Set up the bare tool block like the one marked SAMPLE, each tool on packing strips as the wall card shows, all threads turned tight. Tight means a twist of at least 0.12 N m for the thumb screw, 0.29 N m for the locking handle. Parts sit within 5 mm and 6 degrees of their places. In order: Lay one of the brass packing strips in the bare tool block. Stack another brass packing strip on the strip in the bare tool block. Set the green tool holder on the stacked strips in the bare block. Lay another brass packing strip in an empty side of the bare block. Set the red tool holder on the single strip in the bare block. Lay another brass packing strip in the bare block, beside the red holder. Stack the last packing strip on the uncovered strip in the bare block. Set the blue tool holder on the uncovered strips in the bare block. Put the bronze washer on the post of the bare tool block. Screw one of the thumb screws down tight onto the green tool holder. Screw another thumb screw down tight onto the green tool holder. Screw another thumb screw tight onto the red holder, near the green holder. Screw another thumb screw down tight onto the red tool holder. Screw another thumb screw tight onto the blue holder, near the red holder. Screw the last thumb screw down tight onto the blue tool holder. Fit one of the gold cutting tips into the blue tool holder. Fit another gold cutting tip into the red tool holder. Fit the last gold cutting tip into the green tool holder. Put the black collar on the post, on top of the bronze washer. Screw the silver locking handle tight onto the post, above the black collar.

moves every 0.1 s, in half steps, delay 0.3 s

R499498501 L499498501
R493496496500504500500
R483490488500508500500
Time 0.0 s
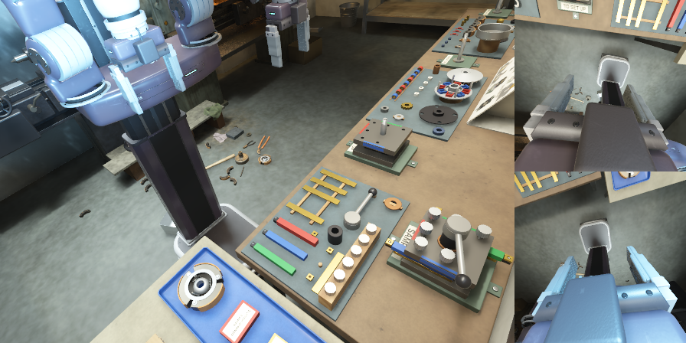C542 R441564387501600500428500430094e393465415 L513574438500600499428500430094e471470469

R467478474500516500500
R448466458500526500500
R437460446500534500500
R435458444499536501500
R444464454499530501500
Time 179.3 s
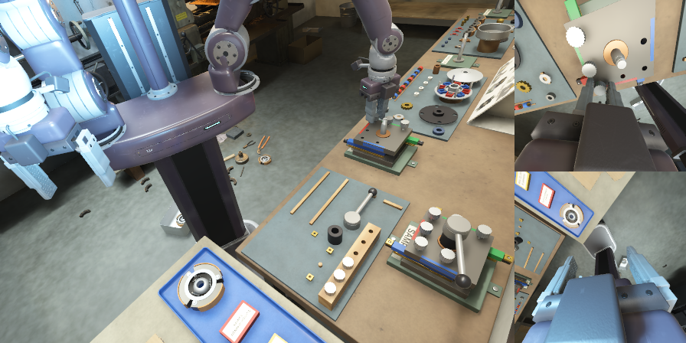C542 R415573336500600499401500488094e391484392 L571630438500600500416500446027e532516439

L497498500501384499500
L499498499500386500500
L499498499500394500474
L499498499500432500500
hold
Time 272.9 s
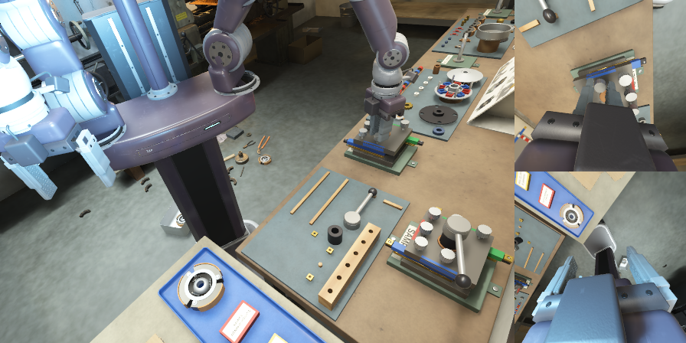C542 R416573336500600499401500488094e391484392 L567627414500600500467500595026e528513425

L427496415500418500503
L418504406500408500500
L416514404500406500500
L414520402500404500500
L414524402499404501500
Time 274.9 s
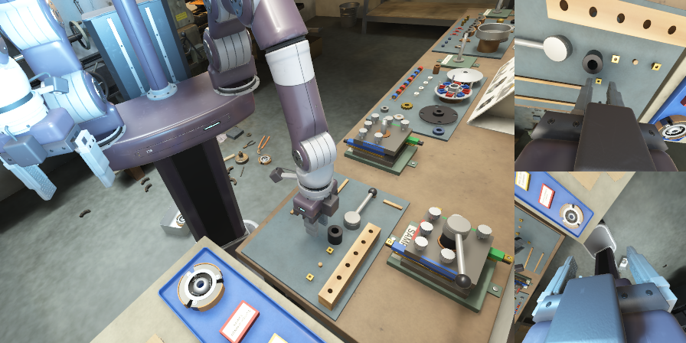C542 R415573335500600499401500488094e391484392 L515641352500600500433500426029e500524384

L503500503
hold
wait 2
L499512501
L500526503
L500530503
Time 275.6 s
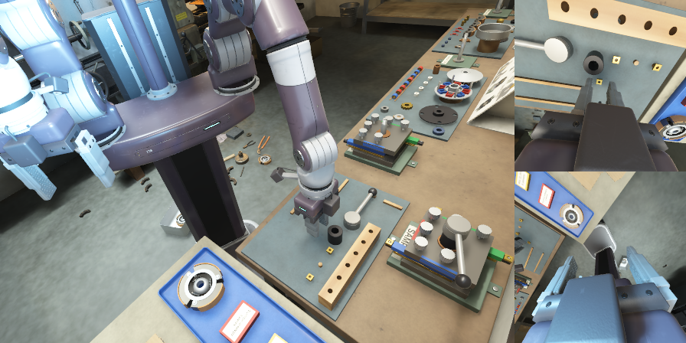C542 R415573335500600499401500488094e391484392 L515642353500600500433500426029e500524384

L500528503
L499522501
L497518503
L499510501
L499504501500500500471
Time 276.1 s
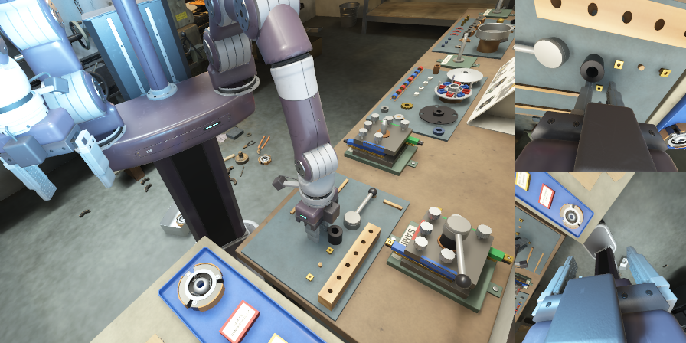C542 R415573335500600499401500488094e391484392 L515648353500600500433500426029e501529382

hold
L500500503
hold
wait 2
L500480503
L501460504500496500500
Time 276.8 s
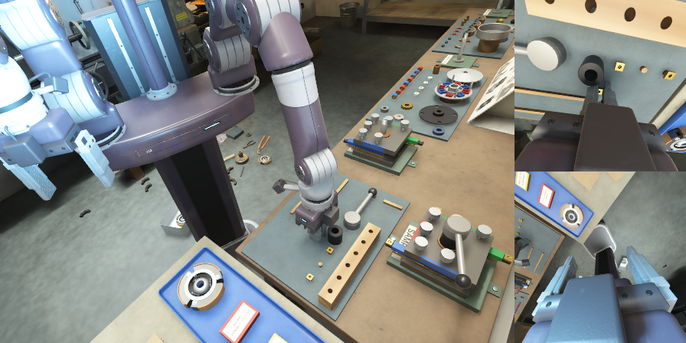C542 R415573335500600499401500488094e391484392 L515651353500600500433500426012e502531381

L504444516500478500500
L511440531500454500500
L523444558500428500500
L534450584500406500500
L540458603501396499500
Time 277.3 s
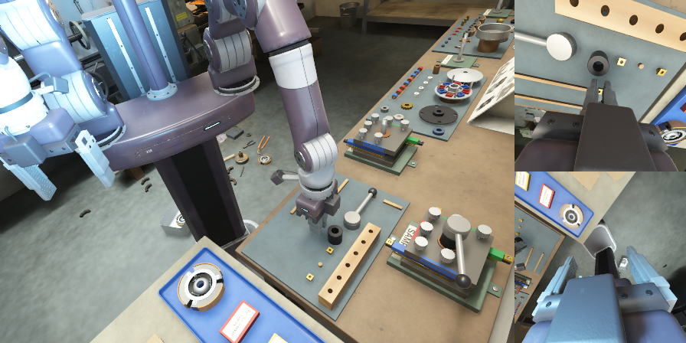C542 R415573335500600500401500488094e391484392 L516642355500600500442500419012e501525384

L542466610503394500500
L543474611503394500500
L543480608503394500500
L542486610503394500500
L543492611501394499500
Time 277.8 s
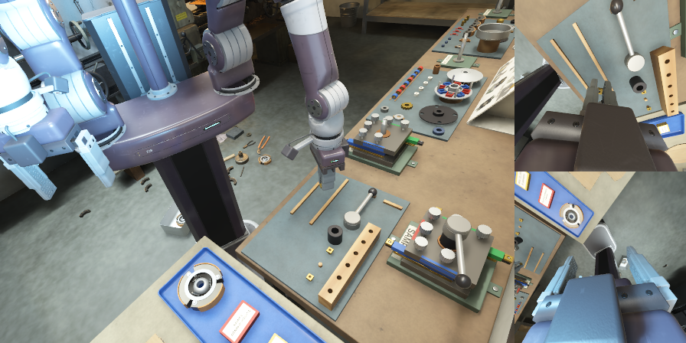C542 R415573335501600500401500488094e391484392 L526630379500600499526499404012e506511400

L543498611503394497500
L542504610504394499500
L542510604503394500500
L539516598503394500500
L534520584504394499500
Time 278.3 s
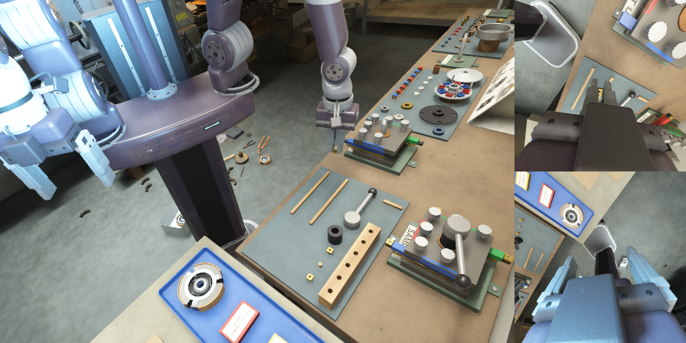C542 R415573336501600500401500488094e391484392 L537628408500600499595500469012e513506419

L524522566504398499500
L518522544501416499500
L509520527501438499500
L504510513501466499500
hold
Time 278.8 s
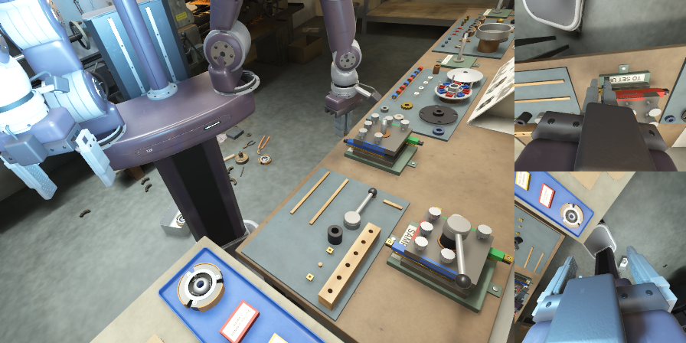C542 R415573336500600499401500488094e391484392 L545633430499600499581501559012e522510433

hold
hold
hold
hold
L499500499
hold
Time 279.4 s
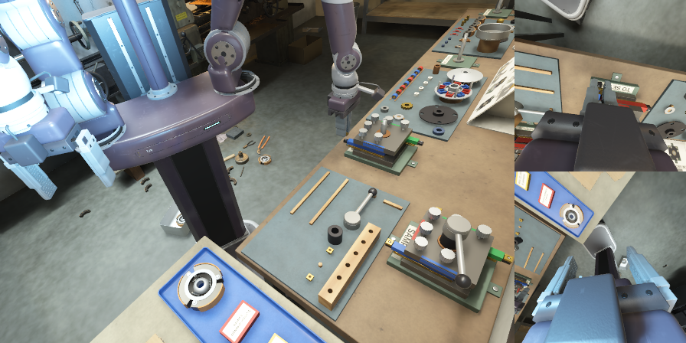C542 R415573336500600499401500488094e391484392 L547635432500600500566500575012e524512435

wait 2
L499504499
L500510497500502500500
L500514500
L500514500
L497510500
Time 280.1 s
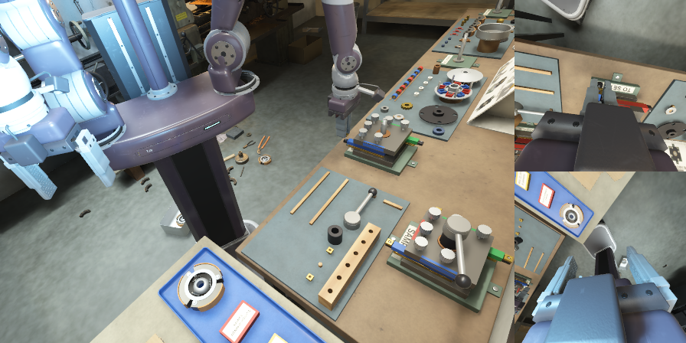C542 R415573336500600499401500488094e391484392 L547636432500600500566500575012e525513435

L497508500
hold
L500504500
hold
hold
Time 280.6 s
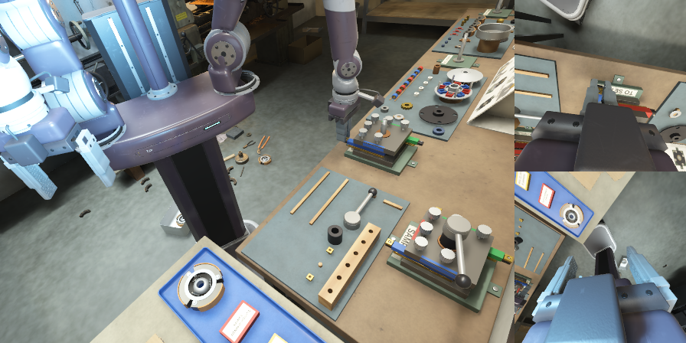C542 R415573336500600499401500488094e391484392 L547640432500600500567500574012e527516434

hold
L499498501500500500510
hold
hold
hold
L499496499
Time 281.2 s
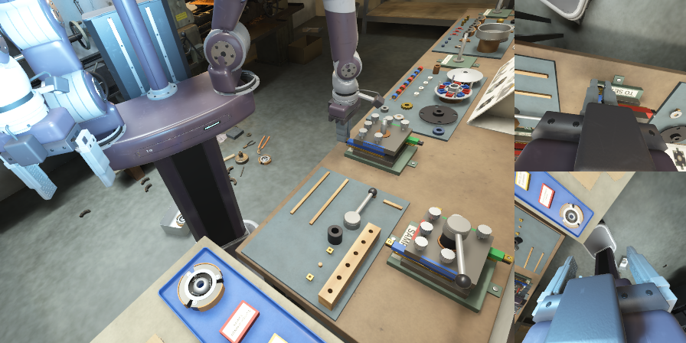C542 R415573336500600499401500488094e391484392 L547640432500600500567500574019e527516434

L499482499
L497464497
L492454486500506500500
L484452469500514500500
L472458436501528501500
L464468405501542501507
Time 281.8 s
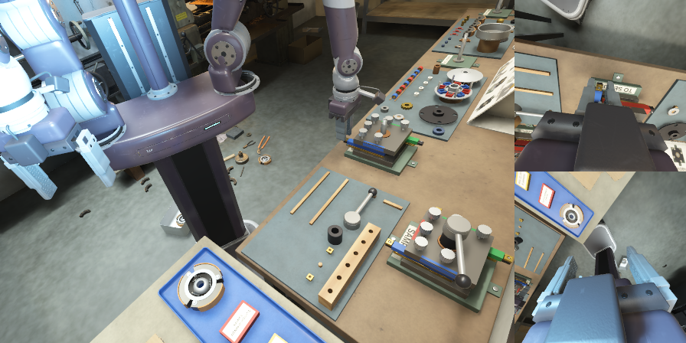C542 R415573336500600499401500488094e391484392 L547637432500600500567500574022e525513434

L457480386500550500500
L453488379499552501500
L450496376499554501500
L450504376499554501500
L451512377497554503500
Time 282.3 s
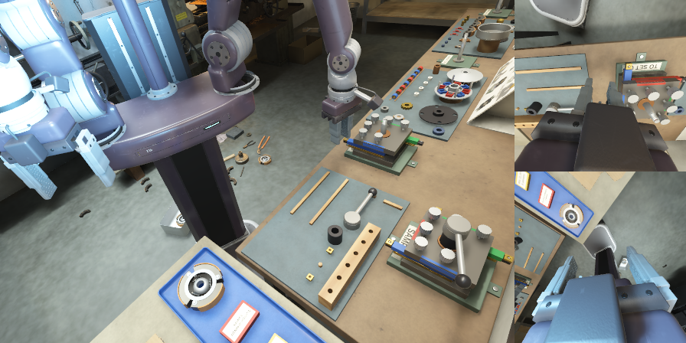C542 R415573336500600499401500488094e391484392 L540627412501600501586499552029e515505422

L451516377497554503500
L452520375496554501500
L452524375496554501500
L450526376497554503500
L451526377499554501500
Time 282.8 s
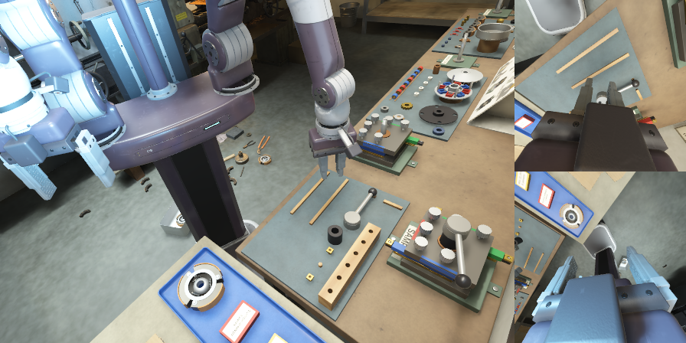C542 R415573335500600499401500488094e391484392 L527629379500600502600500504029e506509402

L453526382497552500500
L457528389496548501500
L464526407497540503500
L473522429499532501500
L481518452497522500500
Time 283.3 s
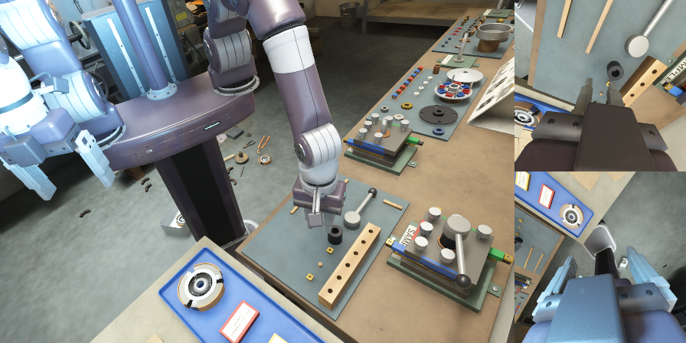C542 R415573335500600499401500488094e391484392 L515635346501600501590500456029e498522383

L488514473497512500500
L495508489
L500502497499502501500
L500500500
hold
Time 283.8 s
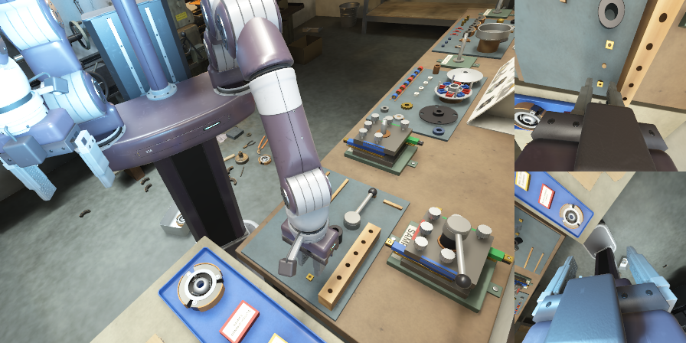C542 R415573335500600499401500488094e391484392 L508641328500600501576500435029e494533373

L500500503
L500510503
L501520501
L501524501
L501522501
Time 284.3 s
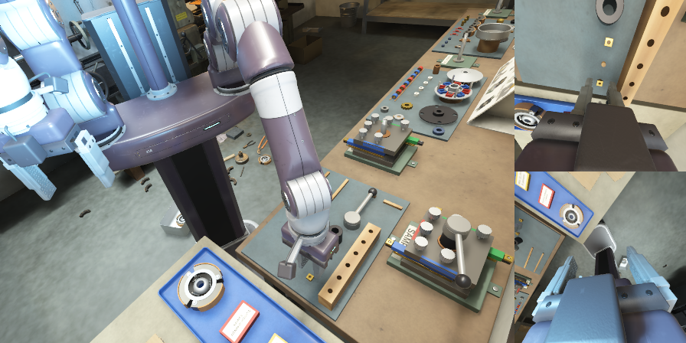C542 R415573335500600499401500488094e391484392 L508642328500600500575500434029e494534373

L500518503
L500512503
L500508503
L500502503499500499471
L499500501
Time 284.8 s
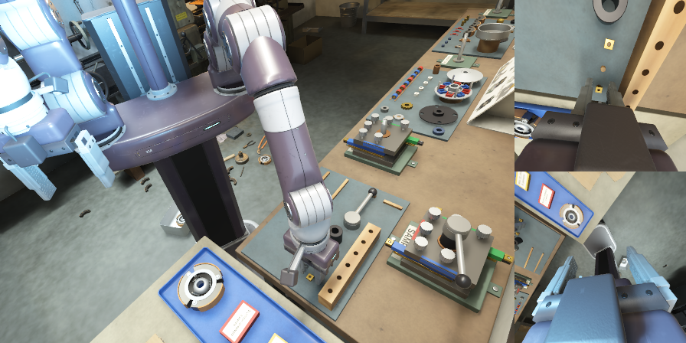C542 R415573335500600499401500488094e391484392 L508648328500600501575501434029e495538372

hold
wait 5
L501498504
hold
hold
hold
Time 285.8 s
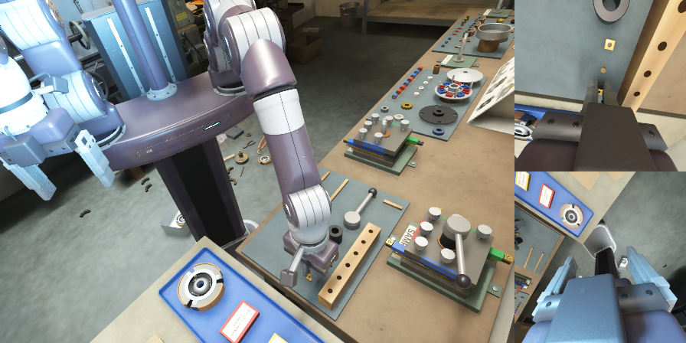C542 R415573335500600499401500488094e391484392 L508649328500600500575500434012e494539371

L499488501
L501476504
L510466516
L519460534
L537456564
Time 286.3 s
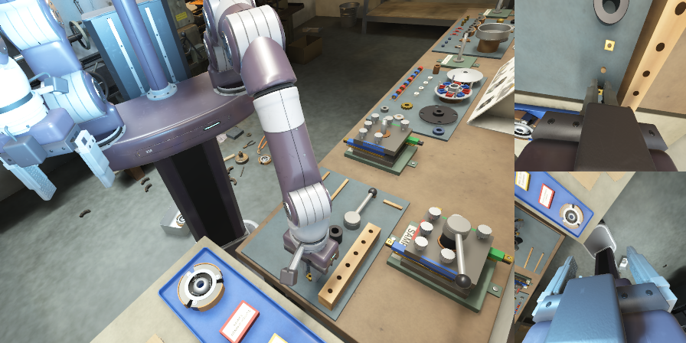C542 R415573335500600499401500488094e391484392 L509647328500600500575500434012e494538372

L553452590501500501500
L564450607
L568448617
L570448619
L568450617
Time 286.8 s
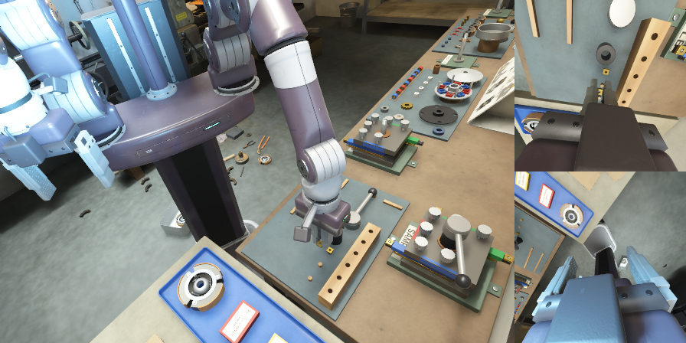C542 R415573335501600500401500488094e391484392 L518636343500600499575499434012e499525380

L568452617
L568452617
L570456619
L570460619
L571466617
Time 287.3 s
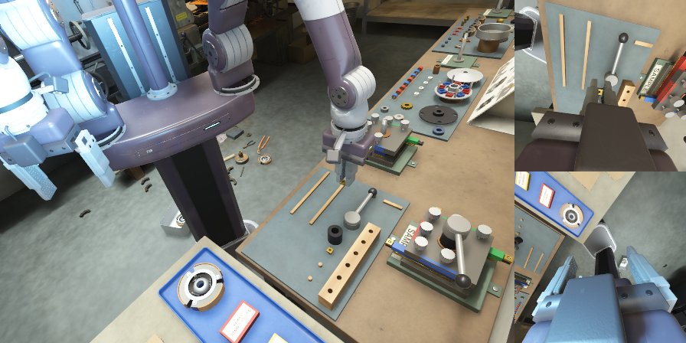C542 R415573335501600500401500488094e391484392 L536623374500600499575499434012e508510401

L570472616503500500500
L570478616
L571486617
L570496619501500499500
L570506616
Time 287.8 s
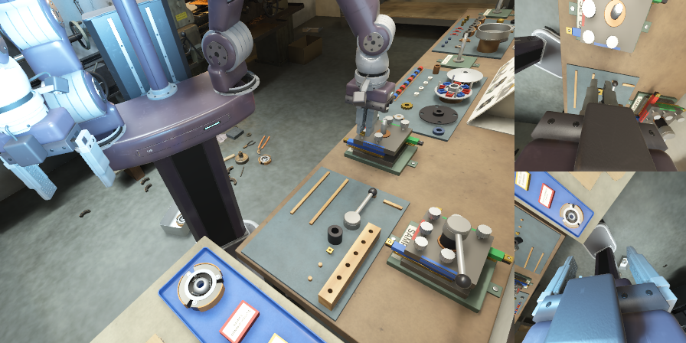C542 R415573336501600500401500488094e391484392 L555614406500600499575500434012e515503421

L569518612
L564528605
L552544589
L540554570501500499500
L527560546
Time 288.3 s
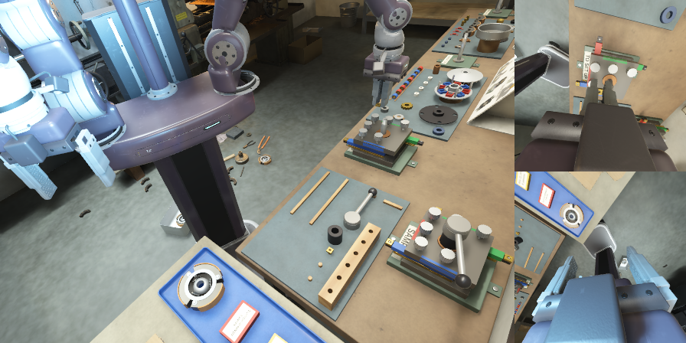C542 R415573336501600499401500488094e391484392 L573616436500600499575500434012e525507437

L518560527
L507554513
L501544504
L497526500
hold
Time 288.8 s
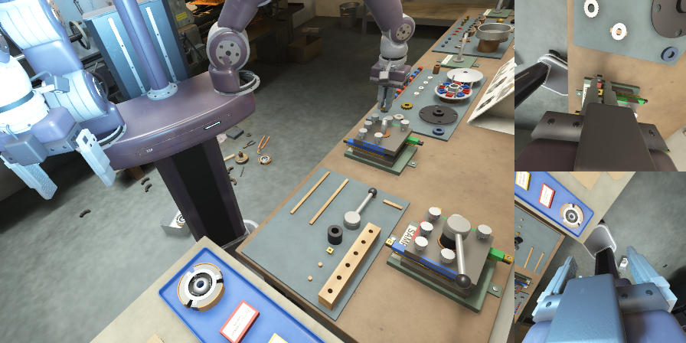C542 R415573336500600499401500488094e391484392 L582631450499600500575500434012e536520446

hold
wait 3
L499496499
hold
hold
hold
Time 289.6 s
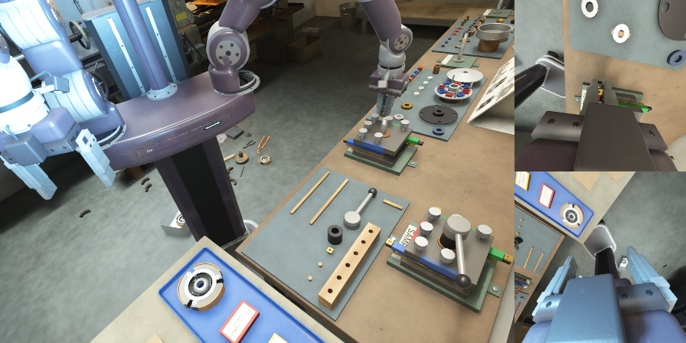C542 R415573336500600499401500488094e391484392 L582636451500600500575500434012e538524447

L496506499500502500500
L493512498500504500500
L493514498
L496512499
L499510499
L500508500
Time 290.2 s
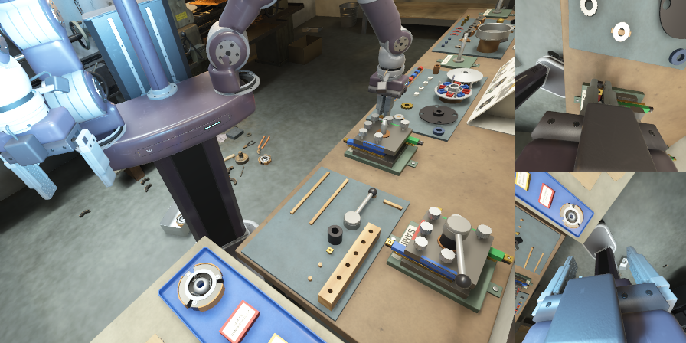C542 R415573336500600499401500488094e391484392 L581637450500600500574500433012e539525446

L499506501
L497506500
hold
hold
L497496500
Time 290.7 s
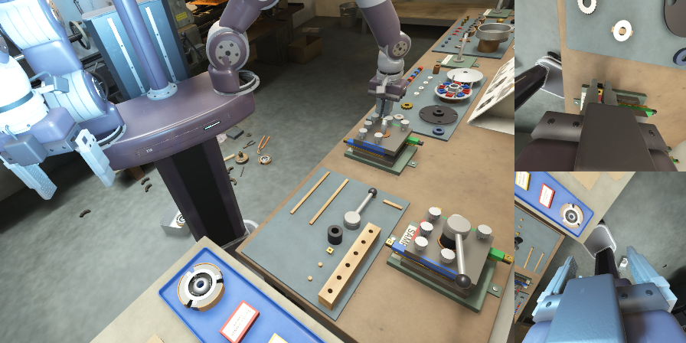C542 R415573336500600499401500488094e391484392 L581639450500600500574500433012e539527446

L497486500
L499478501
L497474500
L497482500
hold
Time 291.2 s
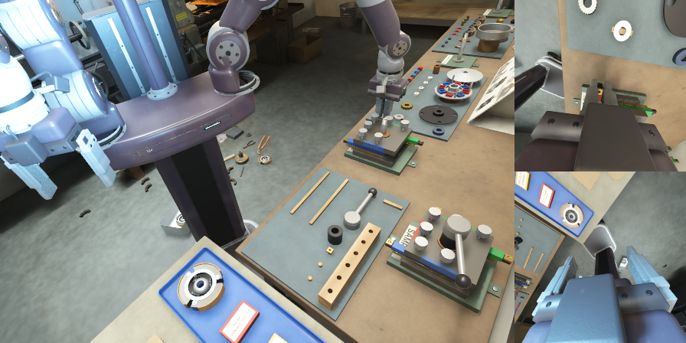C542 R416573336500600499401500488094e391484392 L581638450500600500574500433012e539525446

hold
hold
L497506500
L497512500
L500514500
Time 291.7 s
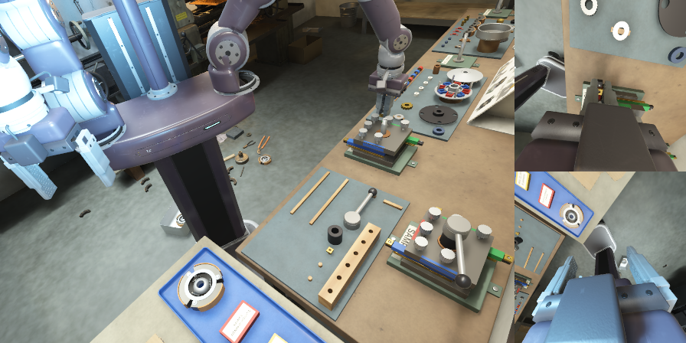C542 R415573336500600499401500488094e391484392 L581635450500600500574500433012e538524446

L500512500
L497510500
L497508500
L497504500
L497502500
